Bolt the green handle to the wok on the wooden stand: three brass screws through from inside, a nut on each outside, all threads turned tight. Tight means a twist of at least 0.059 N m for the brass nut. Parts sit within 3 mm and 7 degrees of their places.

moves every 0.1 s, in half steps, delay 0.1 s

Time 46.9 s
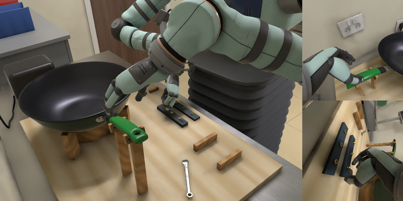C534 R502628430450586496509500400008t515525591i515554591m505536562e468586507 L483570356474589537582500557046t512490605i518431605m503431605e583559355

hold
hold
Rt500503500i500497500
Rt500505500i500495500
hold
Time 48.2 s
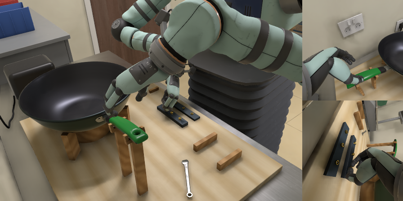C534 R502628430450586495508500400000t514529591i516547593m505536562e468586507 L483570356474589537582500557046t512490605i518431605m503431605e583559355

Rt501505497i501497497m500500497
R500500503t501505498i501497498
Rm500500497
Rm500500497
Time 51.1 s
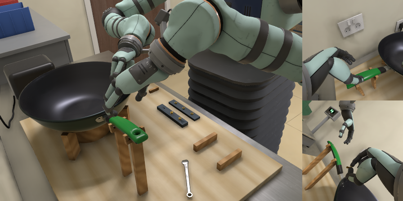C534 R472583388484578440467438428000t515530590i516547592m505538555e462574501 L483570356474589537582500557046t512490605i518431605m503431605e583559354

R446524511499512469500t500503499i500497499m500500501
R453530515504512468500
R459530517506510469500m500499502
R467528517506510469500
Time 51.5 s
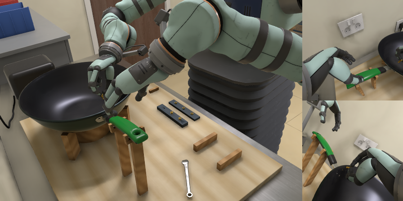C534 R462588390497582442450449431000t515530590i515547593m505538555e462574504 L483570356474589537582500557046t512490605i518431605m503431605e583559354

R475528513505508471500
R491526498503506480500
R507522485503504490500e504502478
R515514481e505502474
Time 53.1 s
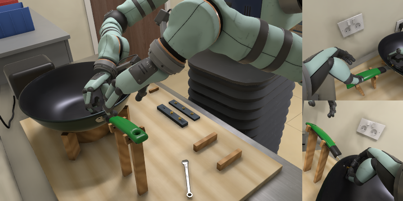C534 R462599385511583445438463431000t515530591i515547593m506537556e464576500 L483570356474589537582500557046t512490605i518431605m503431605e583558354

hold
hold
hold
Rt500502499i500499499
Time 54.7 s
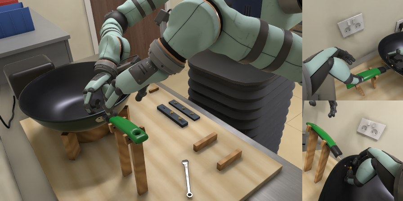C534 R462599386511583445438463431008t514525590i514555592m506536562e464576500 L483570356474589537582500557046t512490605i518431605m503431605e583559354

R497464530502496504500
R515452537504494511500
R544448534507488520500
R565450530509484527500
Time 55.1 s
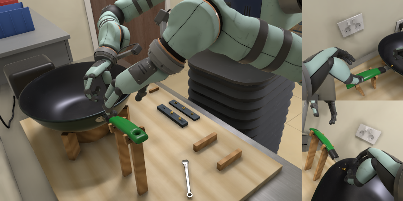C534 R464591392508585447443460428008t514524590i514555592m506536562e461572504 L483570356474589537582500557046t512490605i518431605m503431605e583559354

R572460528513484530500e488466496
R574474529514484531500
R571492529515484529500 L502498501
R565510530518484526500
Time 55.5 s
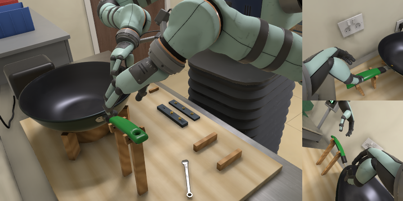C534 R479584398494589455462456419008t514524590i514555592m506536562e459566504 L483570356474589537582500557046t512490605i518431605m503431605e583558355

R561524532519486527500
R557538534522486527500
R552548535523486525500
R547554534522486524500e507510480
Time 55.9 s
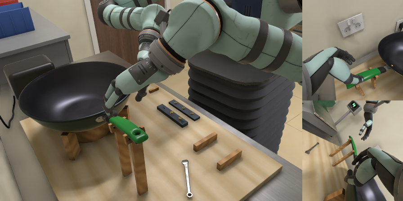C534 R491592405479592468480464409008t514524590i514555592m506536562e460567501 L483570356474589537582500557046t512490605i518431605m503431605e583558355

R543558536525488524500
R540562536525488524500
R539562535526486522500
R536564535527486521500
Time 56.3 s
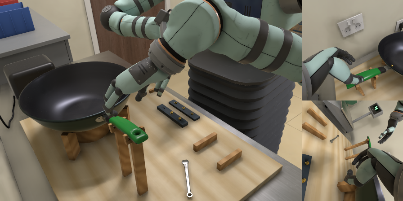C534 R500606413464591481495478403008t514524590i514555592m506536562e462571496 L483570356474589537582500557046t512490605i518431605m503431605e583559355

R535566537527486521500e517522478
R530556533523488520500e517520481
R523542525517490513500e515518487
R517526518510494507500e509510492
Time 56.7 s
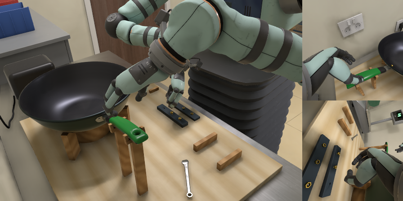C534 R506619421452587493507496400008t514524590i514555592m506536562e466576492 L483570356474589537582500557046t512490605i518431605m503431605e583559355

R508510509505498504500e504504495
hold
hold
hold
R500510503
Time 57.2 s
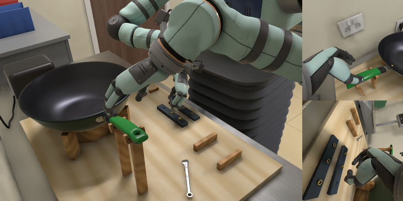C534 R508622422449586496509500400008t514524590i514555592m506536562e468578491 L483570356474589537582500557046t512490605i518431605m503431605e583559355

R502522501500500497500
R502524501
R499520502
R500514503
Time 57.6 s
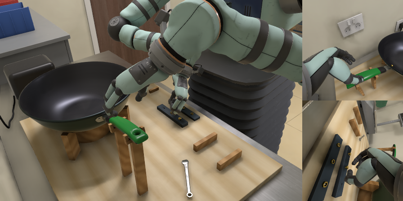C534 R508626422450587496509500400008t514524590i514555592m506536562e468580492 L483570356474589537582500557046t512490605i518431605m503431605e583559355

R502508501
R502504501
hold
hold
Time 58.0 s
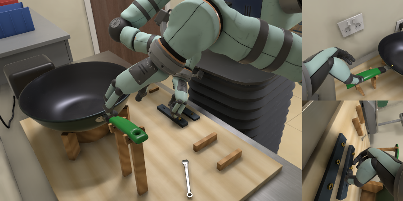C534 R508629422450587496509500400008t514524590i515555592m506536562e469581492 L483570356474589537582500557046t512490605i518431605m503431605e583559355

Rt500505500i500495500
hold
hold
R502498504i501495500
Ri501495500
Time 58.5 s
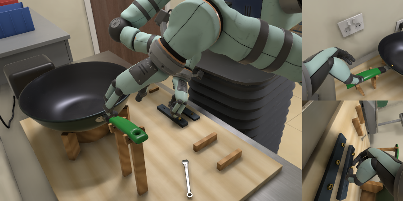C534 R508629422451587495509500400002t514529590i515551592m506536562e469581492 L483570356474589537582500557046t512490605i518431605m503431605e583559355

Ri501495500
Rt500502500i501494499
Rt501503500i501493499
Rt501504500
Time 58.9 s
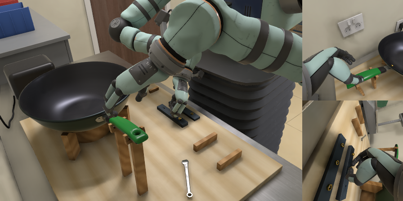C534 R508628422451587495509500400001t514530590i515550593m506536562e469581492 L483570356474589537582500557046t512490605i518431605m503431605e583559355

Rt500500499i500499499
Rt500502498i500497498m500500499
Rt501503497i501496497m500500497
Ri501495498
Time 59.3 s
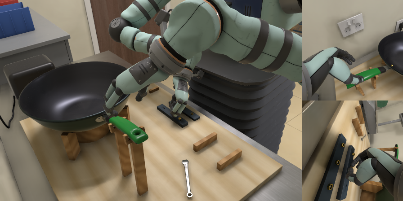C534 R508628422451587495509500400000t515530590i515548592m506536562e469581492 L483570356474589537582500557046t512490605i518431605m503431605e583559355

Rm500500497
Rt500504499m500500497
hold
Rm500500497
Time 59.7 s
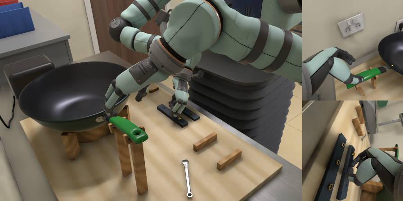C534 R508628422451587495509500400000t515530590i516547592m506536558e469581492 L483570356474589537582500557046t512490605i518431605m503431605e583559355

hold
hold
R500498503m500501498
R500494503
R500490503
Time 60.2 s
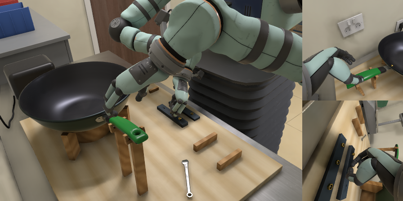C534 R508628422451587496509500400000t515530591i515547592m506537555e469581492 L483570356474589537582500557046t512490605i518431605m503431605e583559355

R500486503t500502498i501497498
R500480503m500500502
R497472500498502499500t500502499
R489458491492506494500i500498499e487478500
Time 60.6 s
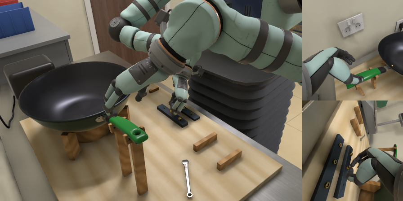C534 R508625422451587496508500400000t515530590i516547592m506537555e468580492 L483570356474589537582500557046t512490605i518431605m503431605e583559355

R481446483484510488500m500500501e481472505
R473438477479514484500e481474515
R469436474476516482500e483478519
R467436474473516482500e484480521
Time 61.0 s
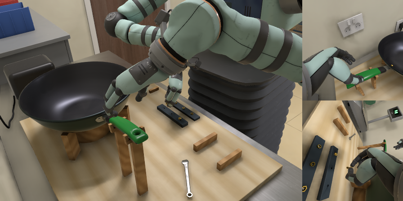C534 R504615418458590490501489401000t515530590i516547592m506537556e465575494 L483570356474589537582500557046t512490605i518431605m503431605e583559355

R467438474472518481500e487484520
R467438474472518481500
R467440474473518482500
R464440475475518481500
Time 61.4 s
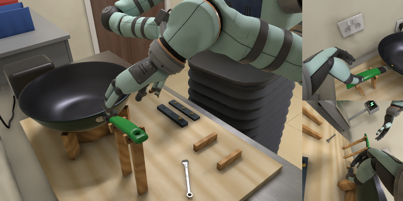C534 R496602411469592476485471406000t515530590i516547592m506537556e462571498 L483570356474589537582500557046t512490605i518431605m503431605e583558355

R461442475476516479500
R459446474474516478500
R453450472475516476500e493488512
R445462473479516474500
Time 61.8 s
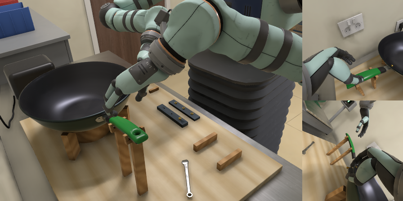C534 R488589405480591462467458416000t515530590i516547592m506537556e461570501 L483570356474589537582500557046t512490605i518431605m503431605e583559355

R436474471481516473500
R425494470482516474500
R416512471485518473500
R412526473488518473500t500503498i500497498e503512502
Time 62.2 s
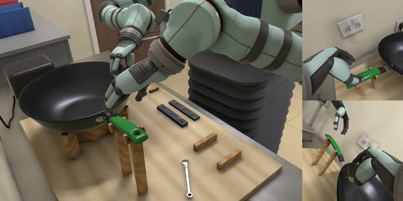C534 R474584397494587451448455427000t515530590i516547592m506537556e460569504 L483570356474589537582500557046t512490605i518431605m503431605e583559355

R416534471489518474500t500504498e505510494
R446532469492514481500i500496498m500500499
R480528467496508489500i501496498
R502522471m500500498
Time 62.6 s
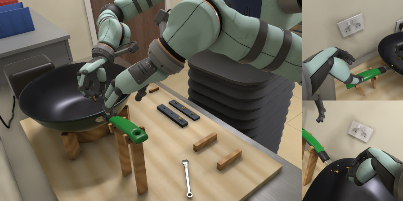C534 R457591390504583445431462438000t514530590i515547592m506537556e461571503 L483570356474589537582500557046t512490605i518431605m503431605e583558354

R511512479500502500500
R509504489
Rt500503499i500497499m500500501
hold
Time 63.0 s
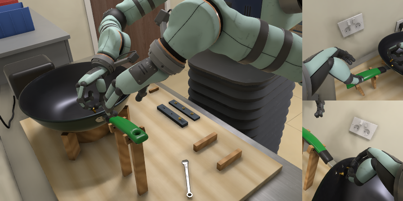C534 R458595385504583444429463440000t514530590i516547592m506537554e463574498 L483570356474589537582500557046t512490605i518431605m503431605e583559355

Rm500500502
hold
R505496496509504494500
R509496492517508491500
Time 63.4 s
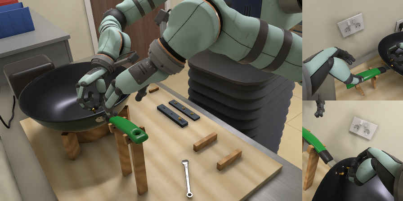C534 R458595385504583444429463440000t514530590i515547592m506537556e463574498 L483570356474589537582500557046t512490605i518431605m503431605e583559355

R509498492517506491500
R508500493510504493500
R505498496505502496500
R502498497
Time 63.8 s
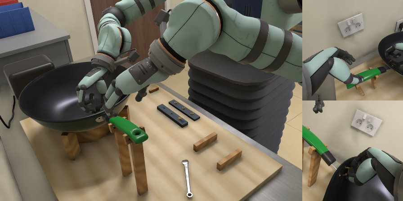C534 R459596383508588454424475439000t514530590i515547592m506537556e464571491 L483570356474589537582500557046t512490605i518431605m503431605e583559355

R502500497
R504502498
R505500496
R505500496
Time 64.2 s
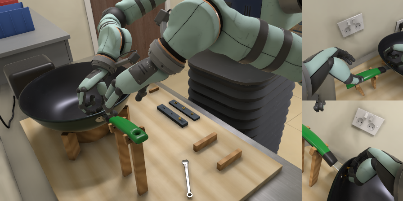C534 R460596382508589454424476439000t514530590i515547592m506537556e464571490 L483570356474589537582500557046t512490605i518431605m503431605e583559355

hold
hold
hold
Rt500501499i500499499
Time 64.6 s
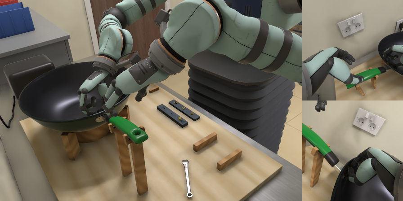C534 R460596381508589454424476439000t514530590i515547592m506537556e464571490 L483570356474589537582500557046t512490605i518431605m503431605e583559355

Rt500499500i500499500
Ri500501500
Rt500498500i500502500
Rt500497500i500503500
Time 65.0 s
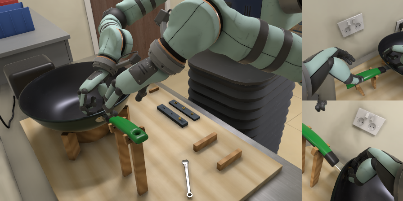C534 R460596381508589454424476439000t514529590i515547592m506537556e464571490 L483570356474589537582500557046t512490605i518431605m503431605e583559355

Rt500496500i499504500
Rt500496500i499507500m500500502
Rm500499504
Ri500503499m500499504
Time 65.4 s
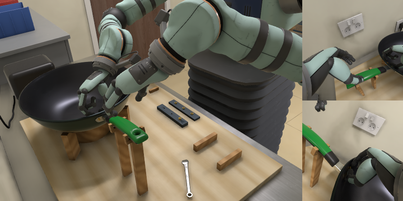C534 R460597381508589454424476439006t514526590i515552592m506537557e464571490 L483570356474589537582500557046t512490605i518431605m503431605e583559355

Rm500500504
R499496504
R498492509
R498482516
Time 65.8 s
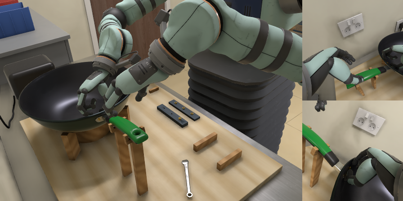C534 R460596382508589454424476439009t514524590i515555591m506537562e464571491 L483570356474589537582500557046t512490605i518431605m503431605e583559355

R499468527500498503500
R514456531504494508500
R543450520509486514500e487466500
R564456511513482520500e491466486
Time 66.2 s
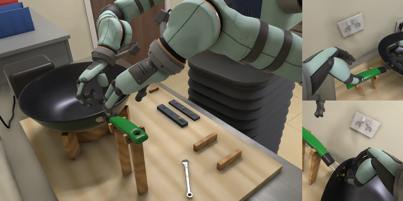C534 R462589387505590456428473436009t514524590i515555591m506537562e461566493 L483570356474589537582500557046t512490605i518431605m503431605e583558355

R572470508513480523500e499476479
R572490508513478523500e503488477
R568506509513478523500e507494478
R565522514515480524500e507502480
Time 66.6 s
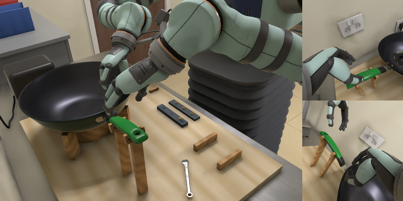C534 R475585388497593464442469425009t514524590i515555591m506537562e461563490 L483570356474589537582500557046t512490605i518431605m503431605e583559354

R559530518516480525500
R556538523517480523500
R553540526517480521500
R553544530517480521500
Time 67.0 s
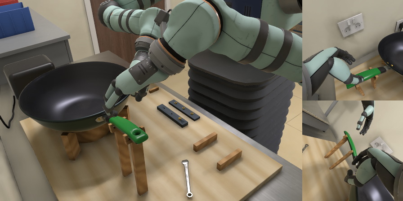C534 R489593393482595475462470412009t514524590i515555591m506537562e463565486 L483570356474589537582500557046t512490605i518431605m503431605e583559354

R548546532519480522500
R546546535520480520500
R545546537520480520500e510506487
R545546537520480520500e511508486
